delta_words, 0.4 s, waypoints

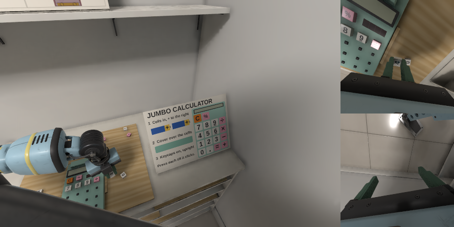R 332 993 -146, 0 100 1, -64 0 77, 110. L -253 578 274, 1 100 0, 81 -1 58, 19. Base. Head 12 41. Camera 1438, 0 66 76, 100 0 0

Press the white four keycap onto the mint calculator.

R right 0 L left 56 down 1 near 30 cw 38 close 19 B500500500
